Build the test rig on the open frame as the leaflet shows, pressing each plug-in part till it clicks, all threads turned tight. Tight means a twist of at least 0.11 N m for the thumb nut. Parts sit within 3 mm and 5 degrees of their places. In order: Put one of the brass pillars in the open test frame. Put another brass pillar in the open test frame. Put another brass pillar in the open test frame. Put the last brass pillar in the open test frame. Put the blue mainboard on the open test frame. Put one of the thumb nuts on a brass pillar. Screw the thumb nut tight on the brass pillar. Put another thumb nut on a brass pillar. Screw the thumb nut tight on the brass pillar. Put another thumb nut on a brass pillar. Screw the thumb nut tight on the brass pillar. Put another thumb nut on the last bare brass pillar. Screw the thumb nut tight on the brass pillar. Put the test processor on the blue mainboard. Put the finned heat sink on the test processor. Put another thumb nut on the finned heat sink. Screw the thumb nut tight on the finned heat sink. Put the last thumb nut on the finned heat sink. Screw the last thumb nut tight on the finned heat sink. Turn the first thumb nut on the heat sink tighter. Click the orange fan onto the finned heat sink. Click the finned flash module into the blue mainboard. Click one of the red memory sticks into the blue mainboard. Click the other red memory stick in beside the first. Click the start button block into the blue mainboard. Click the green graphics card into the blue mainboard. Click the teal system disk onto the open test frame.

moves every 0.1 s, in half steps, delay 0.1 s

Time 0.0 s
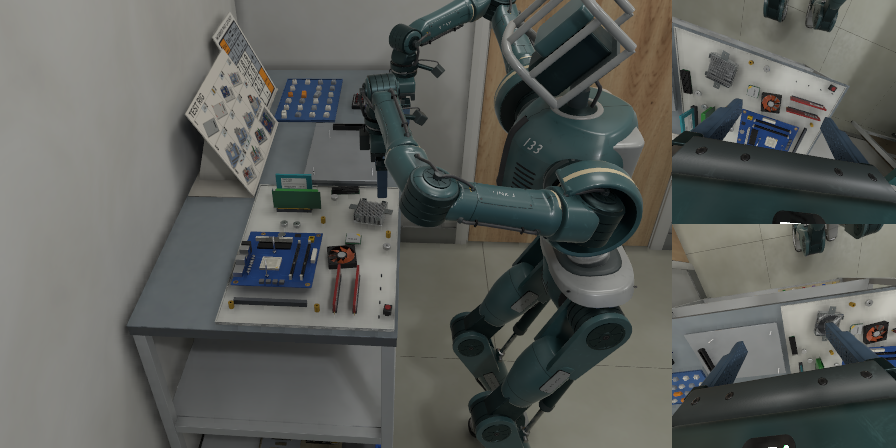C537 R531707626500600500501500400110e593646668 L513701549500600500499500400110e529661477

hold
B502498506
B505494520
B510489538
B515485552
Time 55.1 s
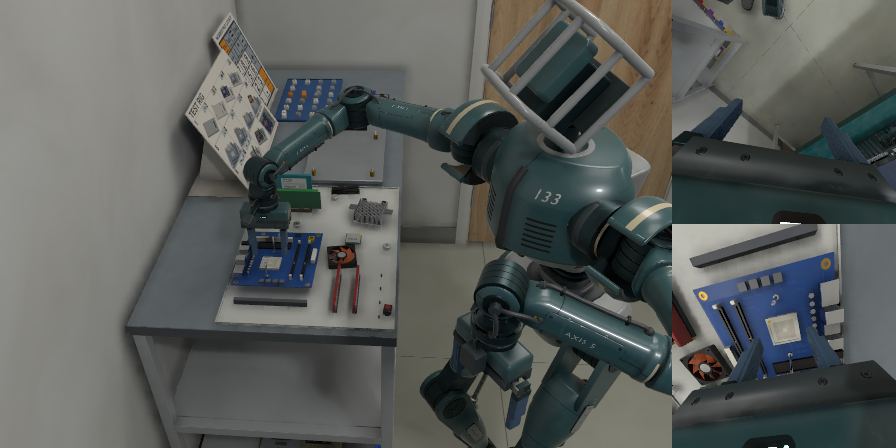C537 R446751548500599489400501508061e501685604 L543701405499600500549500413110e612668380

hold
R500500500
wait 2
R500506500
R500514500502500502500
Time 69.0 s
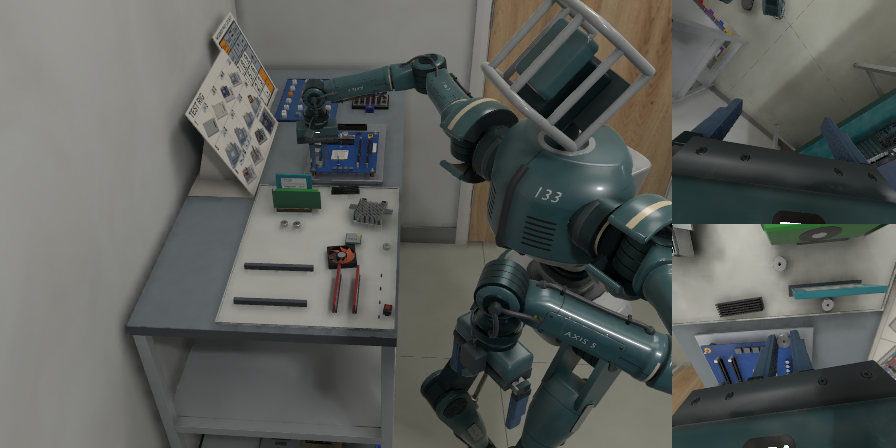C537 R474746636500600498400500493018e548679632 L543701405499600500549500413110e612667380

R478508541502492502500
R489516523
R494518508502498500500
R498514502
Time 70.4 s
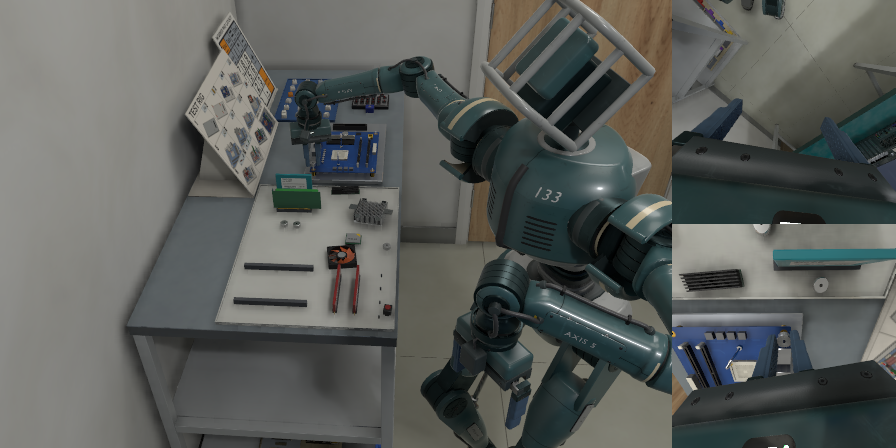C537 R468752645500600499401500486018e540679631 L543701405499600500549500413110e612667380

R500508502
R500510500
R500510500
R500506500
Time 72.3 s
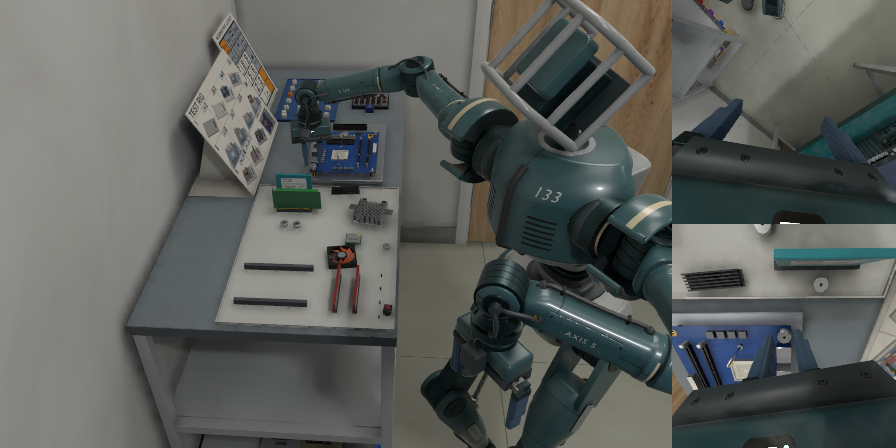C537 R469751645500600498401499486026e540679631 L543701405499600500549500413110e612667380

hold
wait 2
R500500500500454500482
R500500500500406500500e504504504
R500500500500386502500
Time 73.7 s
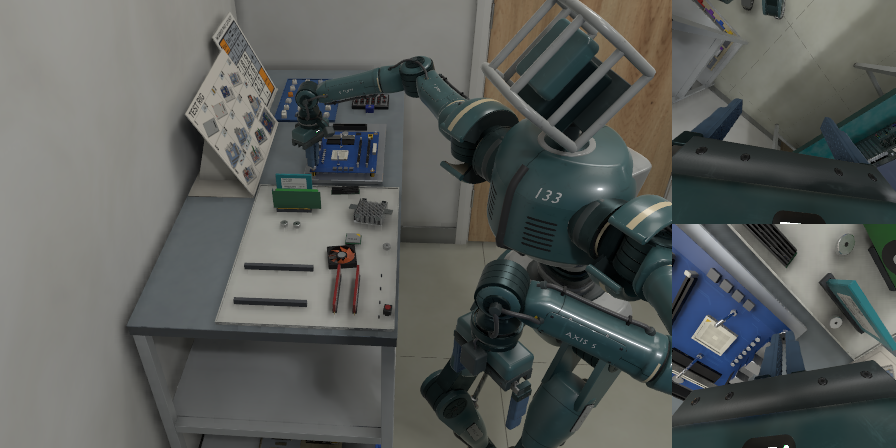C537 R469752645499600499439498421007e540680631 L543701405499600500549500413110e612668380

R500506500500624500500
R500506500500626500500e500502500 Le500498500
R500506500500624500500
R500506500498624500500
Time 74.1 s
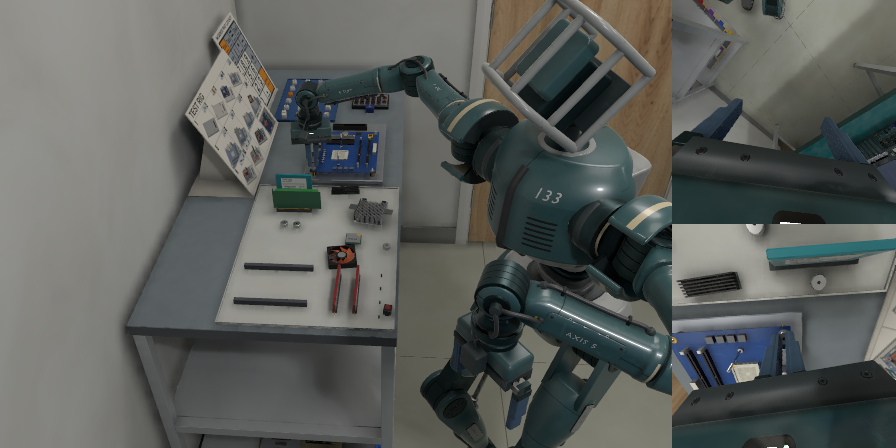C537 R469752645499600499400499504007e540679631 L543701405499600500549500413110e612667380

R500506500500624500500e500500502
R500506500500626500500
R500506500500624500500
R500506500498624500500
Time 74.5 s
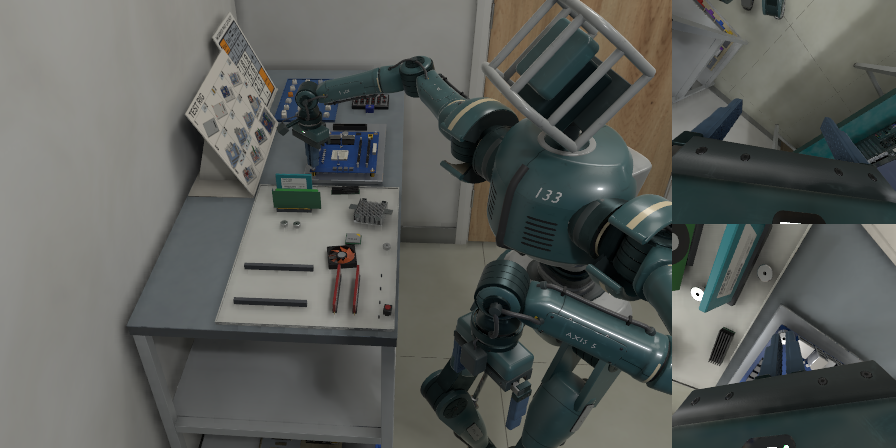C537 R469752645499600499441500581007e540679631 L543701405499600500549500413110e612667380

R500506500500624500500e500502502
R500506500500624500500
R500506500500626500500
R500506500500624500500
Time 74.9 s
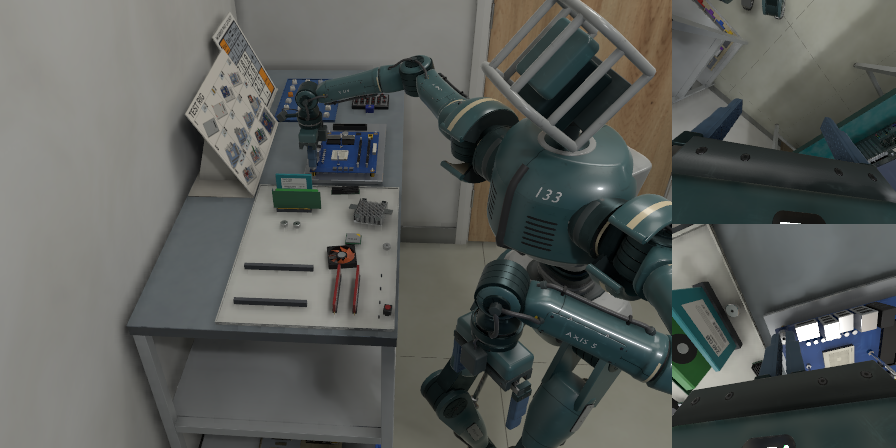C537 R469752645499600499526501597007e540679631 L543701405499600500549500413110e612667380

R500506500500624500500e500504502
R500506500498624500500
R500506500498624500500
R500506500500624500500
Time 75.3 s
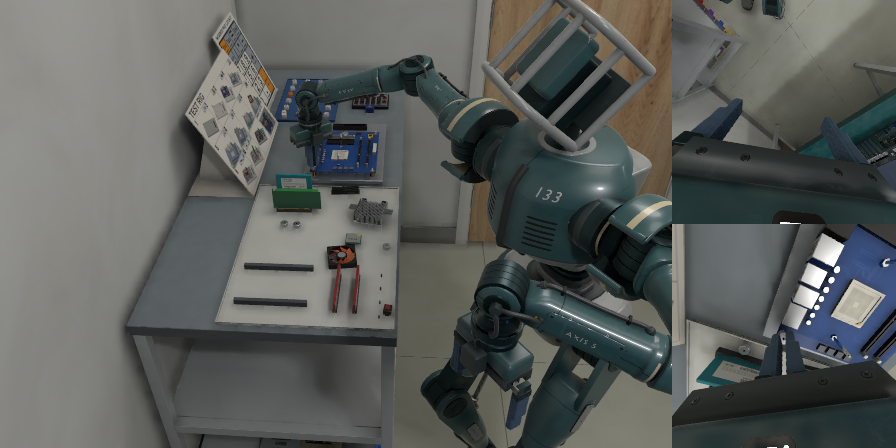C537 R469752645499600499592501540007e540678631 L543701405499600500549500413110e612667380

R500506500500624500500e498498500
R500506500500624500500
R500506500498626500500
R500506500498626500500e498498500
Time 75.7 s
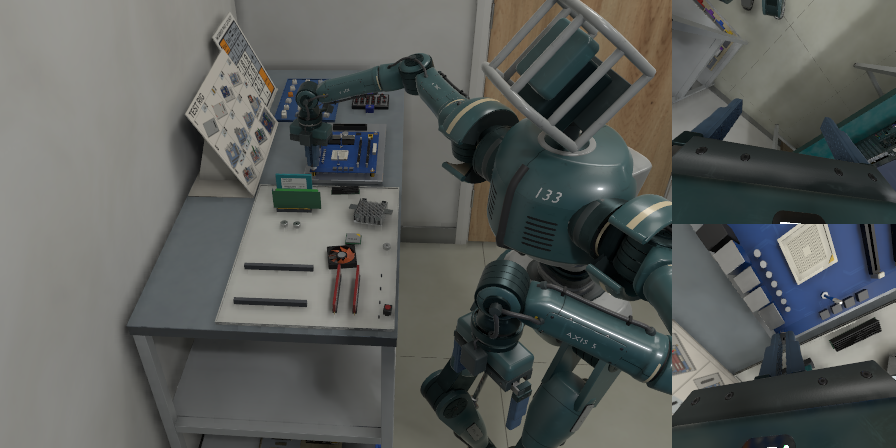C537 R469752645499600499589501454007e540677631 L543701405499600500550500413110e612667380

R500506500500616498500
R500506500500574498500
R500506500500530500500
hold
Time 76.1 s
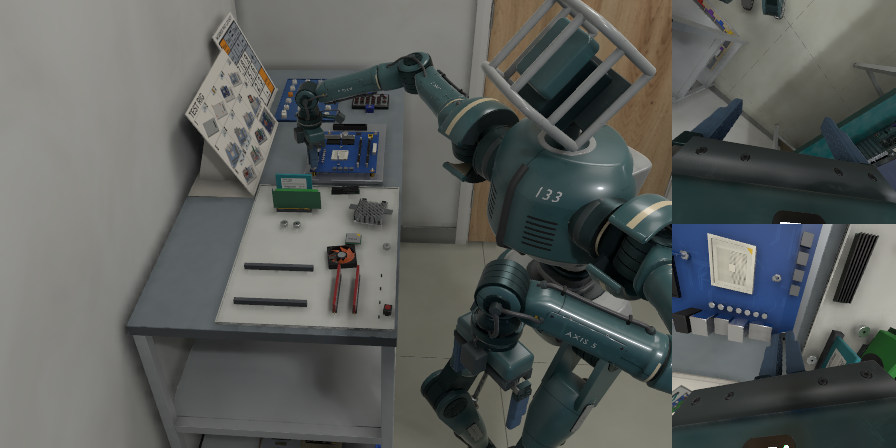C537 R469752645500600499535499406007e539677630 L543701405499600500549500413110e612667380

hold
R500500500
R500496500500492500500
R500494500500450500500e504506502
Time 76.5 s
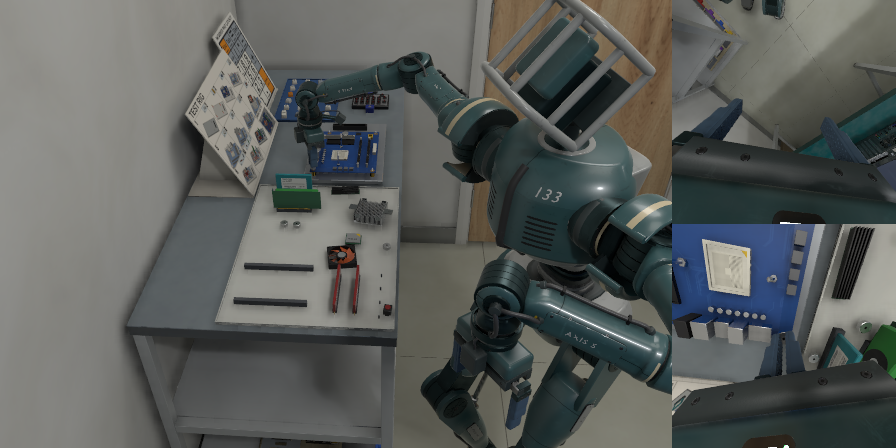C537 R469752645499600499530499405007e539676630 L543701405499600500549500413110e612667380

R500496500500406500500
R500500500500384500500
R500500500500378500500
R500500500500376500500e502508502
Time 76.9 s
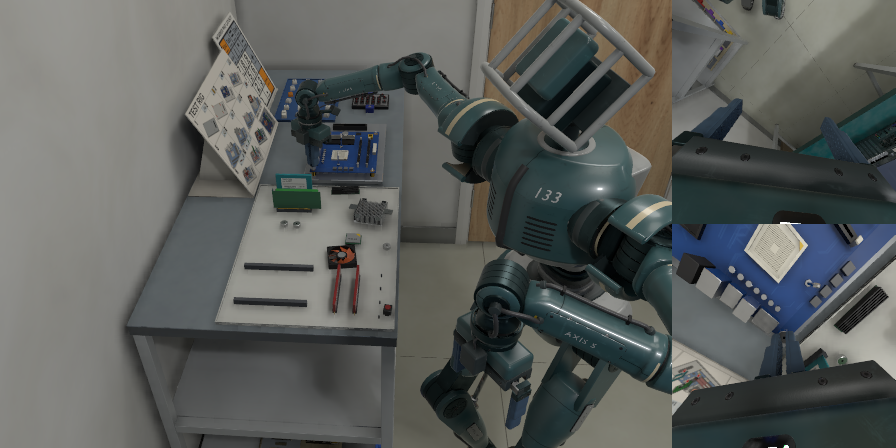C537 R469752645499600499583500444007e540677631 L543701405499600500550500413110e612667380

R500500500500378500500
R500500500500378500500
R500500500500378500500
R500500498500376500500e502506502
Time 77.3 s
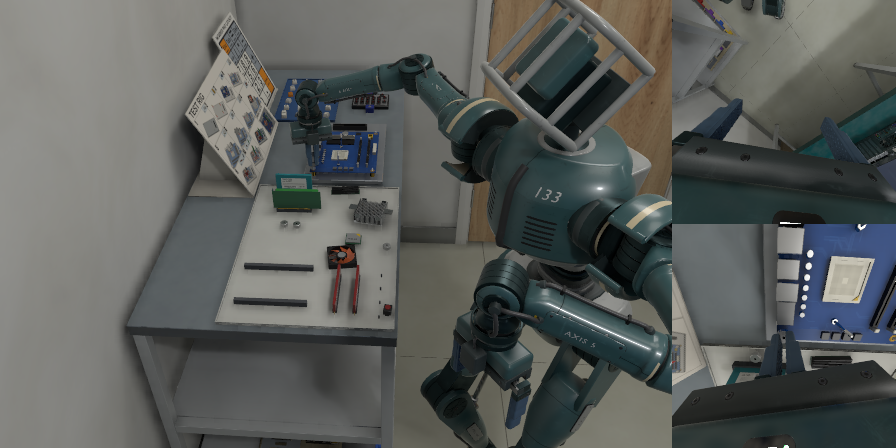C537 R469751645500600499595501530007e540678631 L543701405499600500549500413110e612667380

R500500500500378500500
R500500500500378500500
R500500500500378502500
R500500500500376502500e504506504
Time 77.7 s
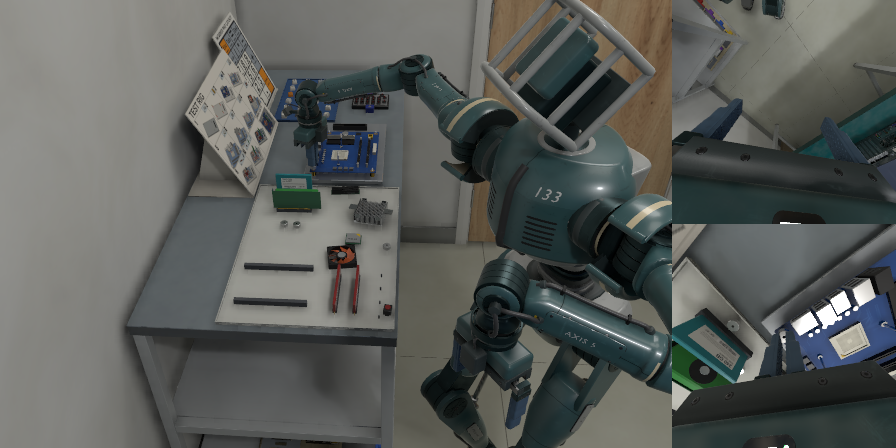C537 R469751645500600499536501593007e540678631 L543701405499600500549500413110e612667380

R500500502500376500500
R500500500500378500500
R500502500500378500500
R500500500500378500500e502504502
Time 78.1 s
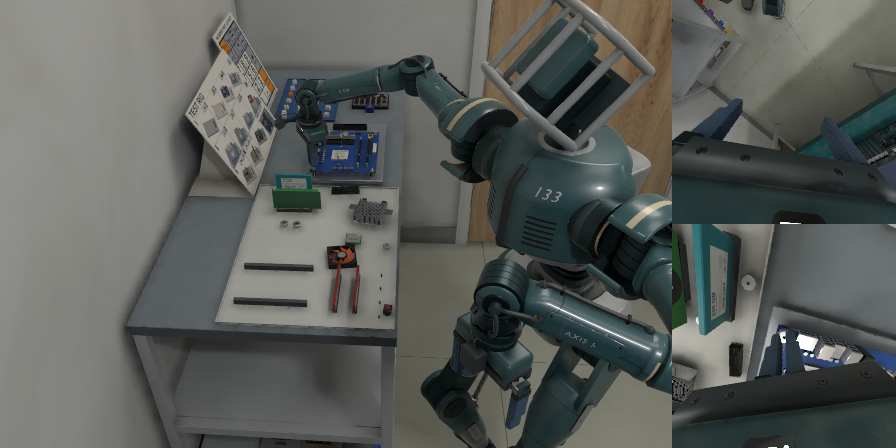C537 R469751645499600499459501591007e540679631 L543701405499600500549500413110e612667380

R500500500500378500500
R500500500500376500500
R500500500500376500500e500502502
R500500498500376500500
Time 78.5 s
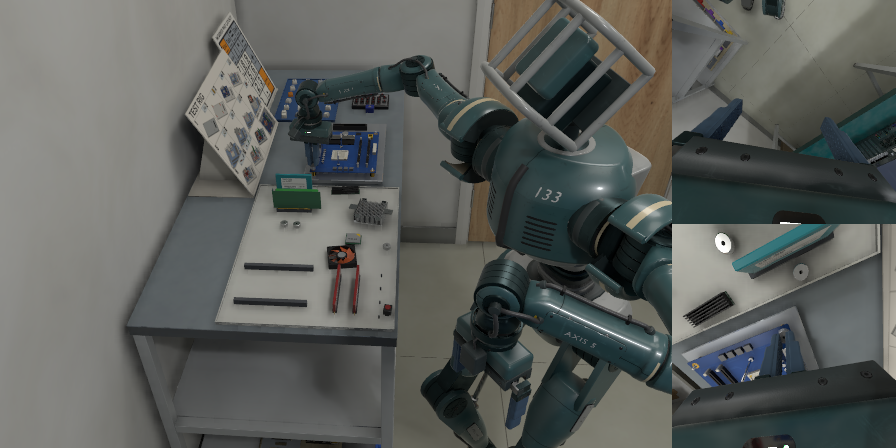C537 R469751645499600499401500514007e540679631 L543701405499600500549500413110e612667380

R500500500500378500500e502504502
R500500500500378500500
R500502500500386500500
R500506500500428500500e500506500 Le498500500
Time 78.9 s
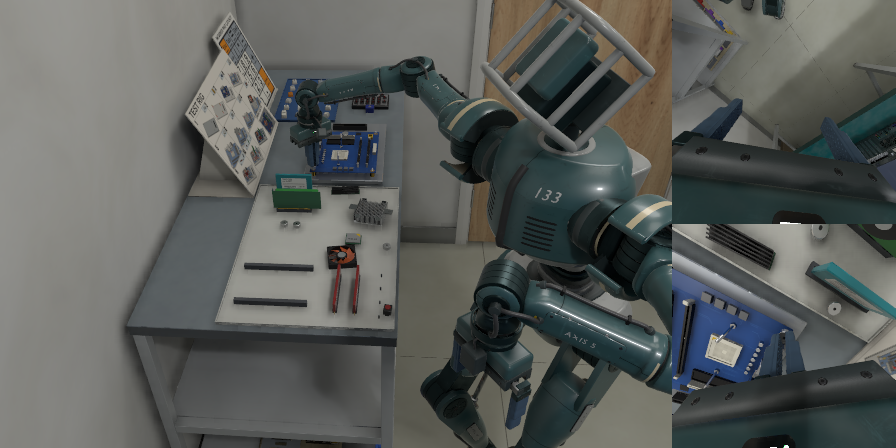C537 R469751645499600499420499440007e540679631 L543701405499600500549500413110e612667380

R500510500500480500500
R500508500500544500500
R500506502500594500500
R500506502500620500500
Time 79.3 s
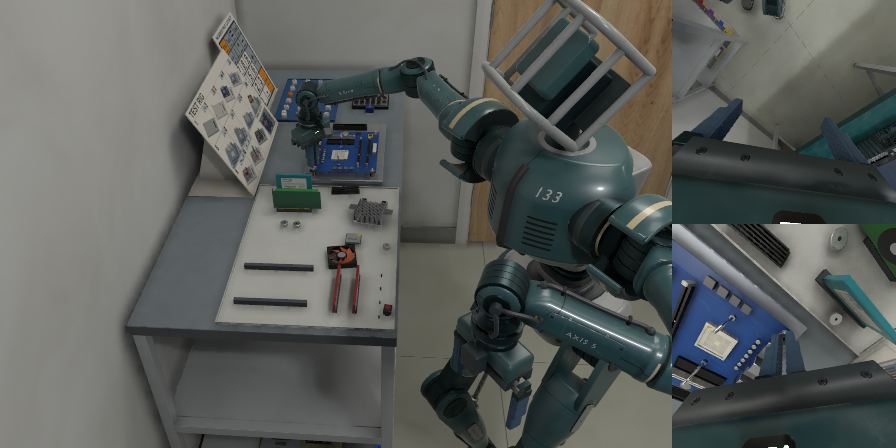C537 R469752645499600499433498426007e540680631 L543701405499600500549500413110e612667380

R500506502500626500500e498500502
R500506502500626498500
R500506502500626500500
R502506502500626500500e500498502
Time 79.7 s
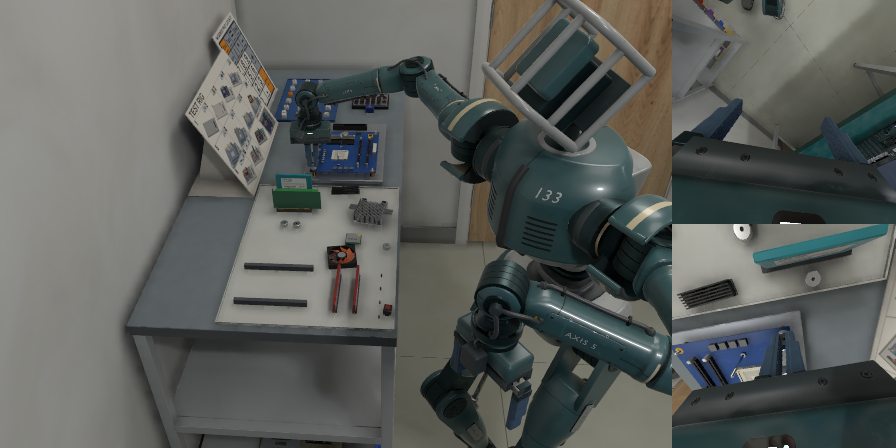C537 R468752645500600499401500515007e540679631 L543701405499600500549500413110e612667380

R502506500500626500500
R502506500500626500500e500502502
R502506500500624500500
R502506500498626500500
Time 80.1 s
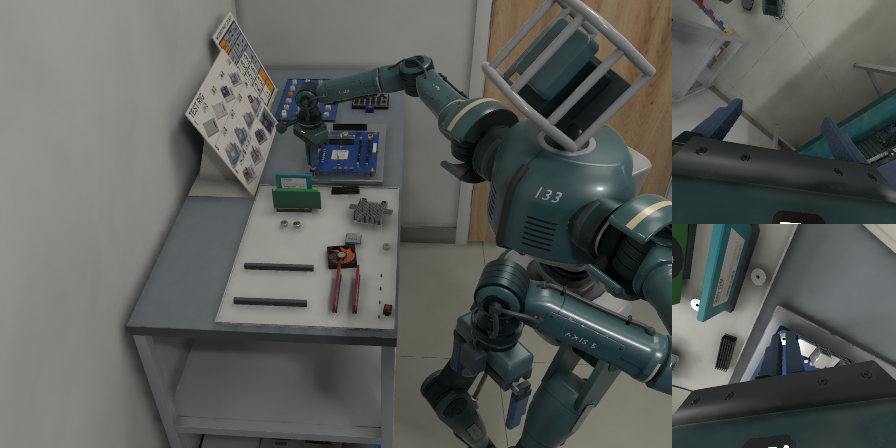C537 R468752645499600499450500587007e540679631 L543701405499600500549500413110e612667380

R502506500498626498500e498500500
R502506500500624498500
R502506500500626498500
R502506500500626500500
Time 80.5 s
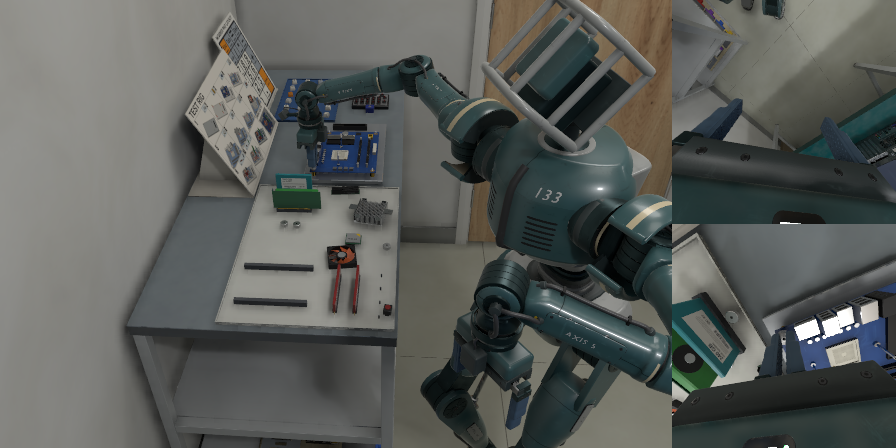C537 R468752646499600499537501593007e540679631 L543701405499600500549500413110e612667380

R502506498500624500500e500502502
R502506498500624500500
R502506498498626498500
R500506498498626498500
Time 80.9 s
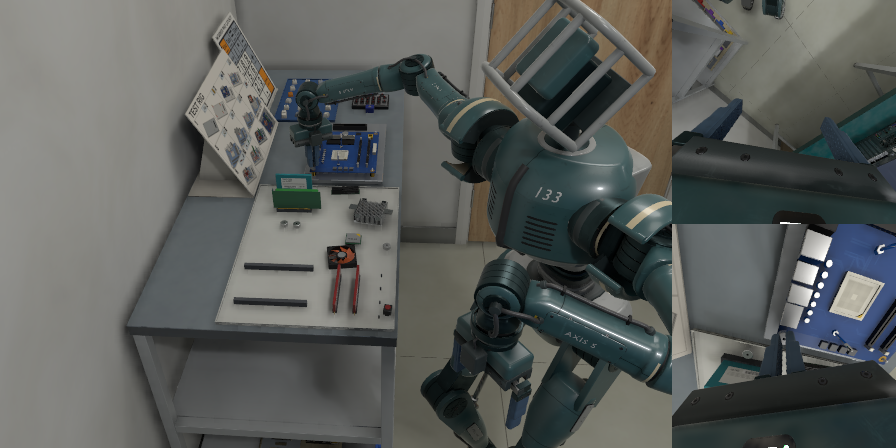C537 R469752646499600499596501529007e540678631 L543701405499600500549500413110e612667380

R500506498498624500500e498500500
R500506498500624500500
R500506498500626500500
R500506498500626500500e498498500
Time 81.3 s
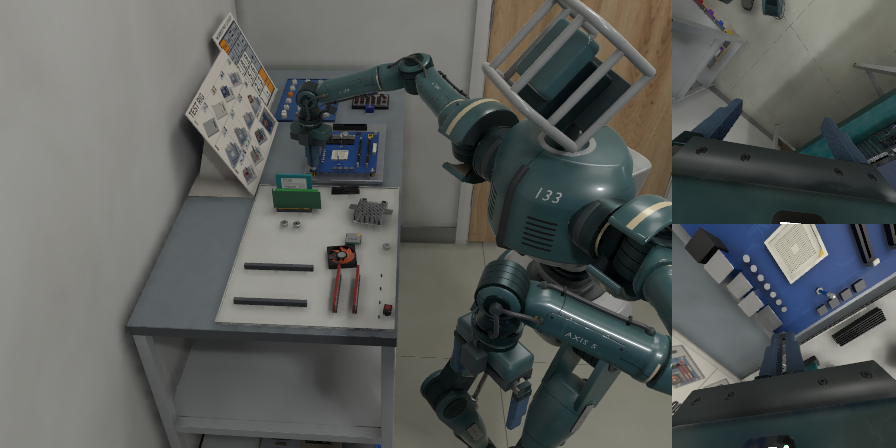C537 R469752646499600499582500443007e540677631 L543701405499600500549500413110e612668380

R500506498498616500500
R498506498498574500500
R498506500500530500500
hold
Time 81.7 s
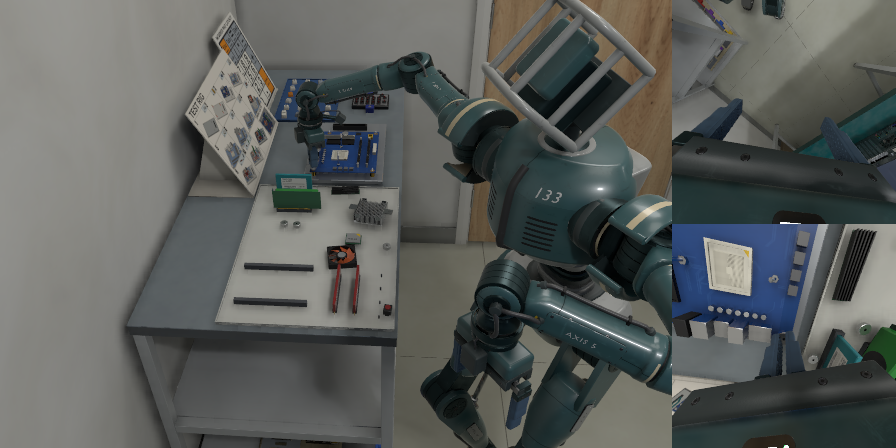C537 R469752645499600499530499405007e539677630 L543701405499600500549500413110e612667380

hold
R498500500
R498496500500492500500
R500496500500452500500
R502496500500406500500e502504502
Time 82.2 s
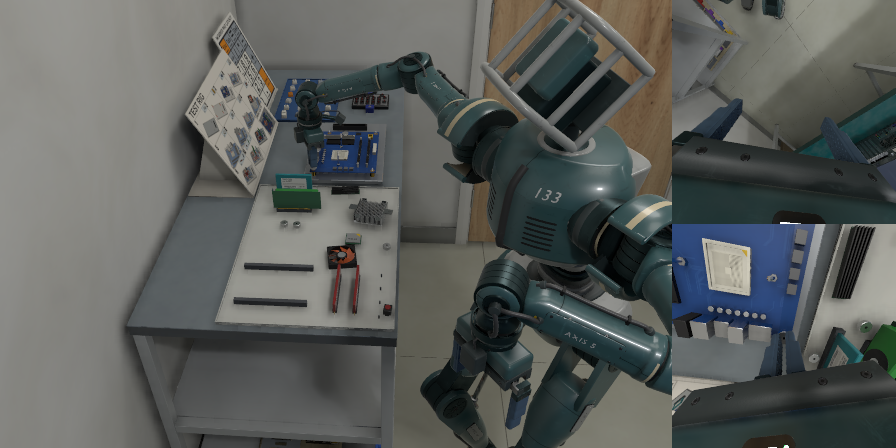C537 R468752645499600499531499405007e539676630 L543701405499600500549500413110e612667380

R500498500500384500500
R500500500500378500500
R500502500500376500500e502508502
R500500500500376500500
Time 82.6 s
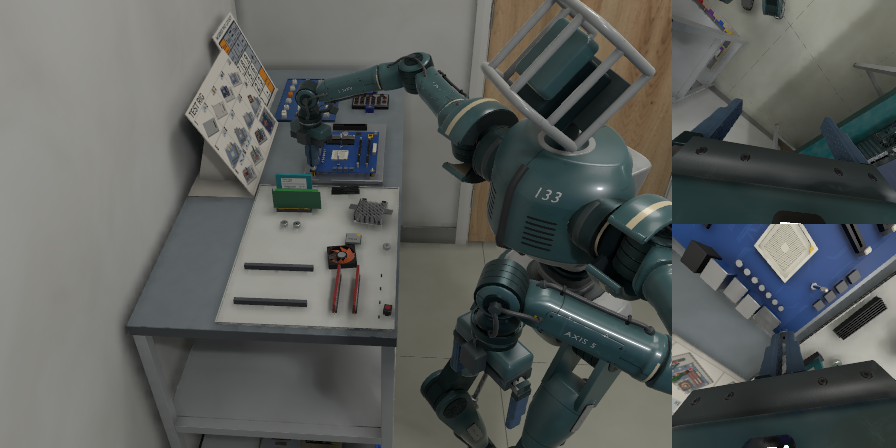C537 R469752645499600499589500453007e540677631 L543701405499600500549500413110e612667380

R500500500500378500500
R500500500500378500500
R500500498500378500500e502506502
R500500500500376500500
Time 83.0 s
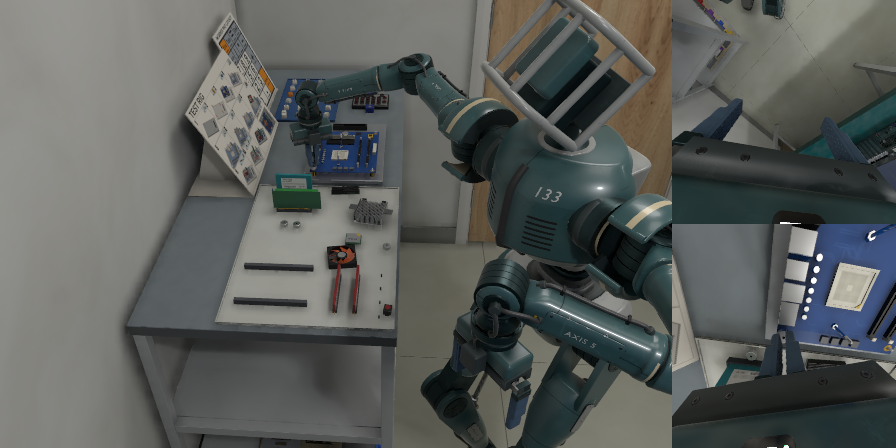C537 R469752645500600499592501540007e540677631 L543701405499600500549500413110e612667380

R500500500500378500500
R500500500500378500500
R500500500500376502500e504508504
R500500500500378502500
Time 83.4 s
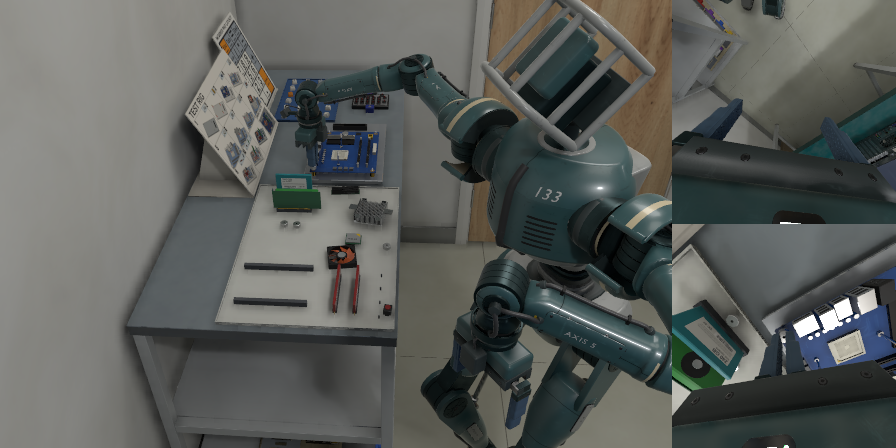C537 R469752645500600499526501597007e540678631 L543701405499600500549500413110e612667380

R500500500500378500500
R500500500500378500500
R500500500500376500500e500504502
R500500500500378500500
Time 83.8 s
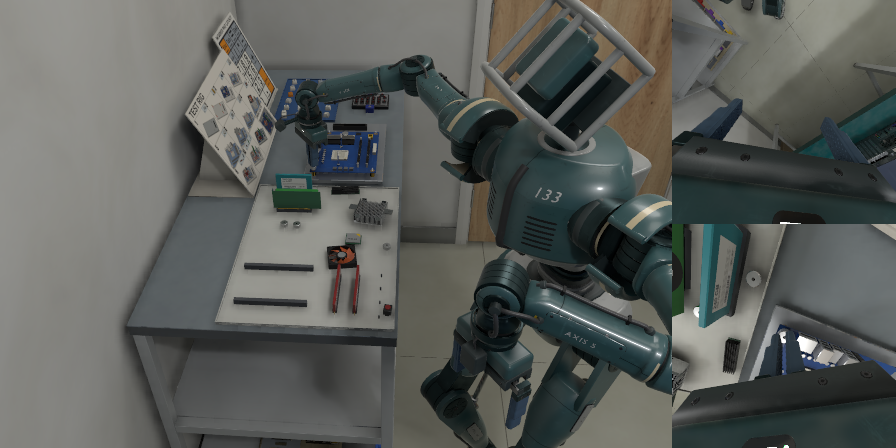C537 R469752645499600499440501580007e540678631 L543701405499600500550500413110e612667380

R500500500500376500500
R500500500500376500500e500502502
R500500500500378500500
R500500500500378500500
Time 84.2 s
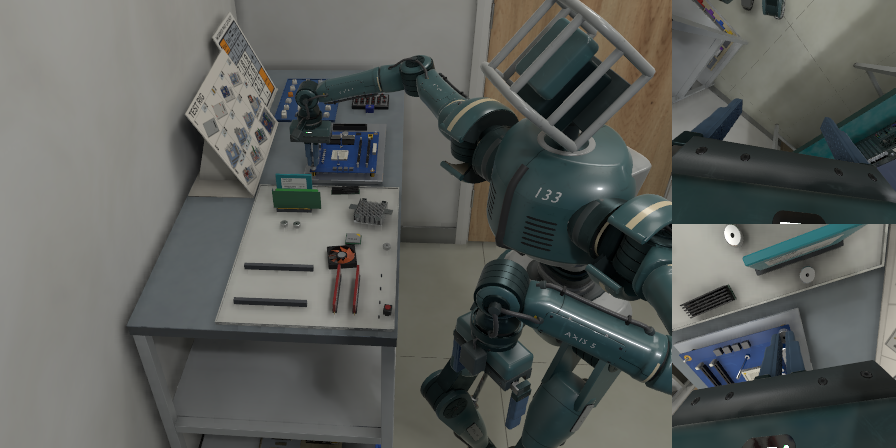C537 R469752645499600499400499503007e540679631 L543701405499600500549500413110e612667380

R500502500500378500500e500504502
R500502500500384500500
R500506500500428500500
R500510500500480500500
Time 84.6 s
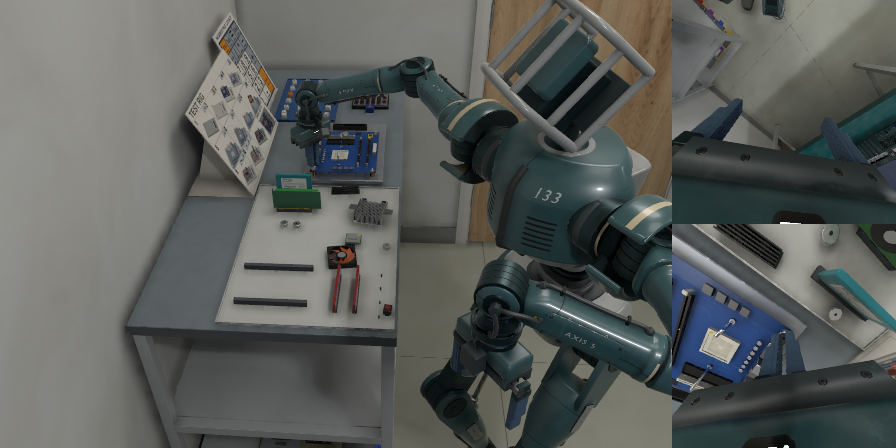C537 R469752645499600499434499425007e540680631 L543701405499600500549500413110e612668380

R500508500500544500500
R500506500500596500500e500504500 Le500498500
R500506500500620500500
R500506500500624500500
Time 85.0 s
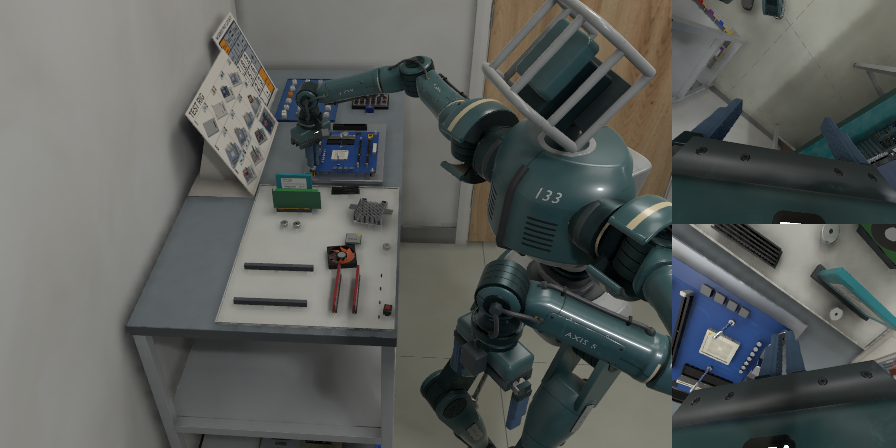C537 R469752645499600499419499441007e540680631 L543701405499600500549500413110e612667380

R500506500500624498500
R500506500498626500500e498500502
R500506500500626500500
R500506500500626500500e500500500
